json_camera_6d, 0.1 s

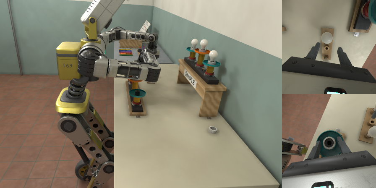R -51 -154 1472, -45 41 79, 80 -21 56, 54. L 71 -208 1598, -7 90 43, -100 -8 2, 58. Base. Camera 618, 7 -90 -43
{"right": {"position": [-0.051, -0.154, 1.472], "rotation": [-0.398, -0.886, 0.239, 0.801, -0.208, 0.562], "gripper": 0.054}, "left": {"position": [0.071, -0.208, 1.598], "rotation": [-0.056, 0.426, -0.903, -0.996, -0.084, 0.022], "gripper": 0.058}, "base": [0.000, 0.000, 0.000]}

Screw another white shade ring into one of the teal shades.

{"right": {"position": [-0.051, -0.151, 1.473], "rotation": [-0.397, -0.886, 0.239, 0.801, -0.208, 0.562], "gripper": 0.053}, "left": {"position": [0.071, -0.208, 1.598], "rotation": [-0.056, 0.426, -0.903, -0.996, -0.084, 0.022], "gripper": 0.058}, "base": [0.000, 0.000, 0.000]}
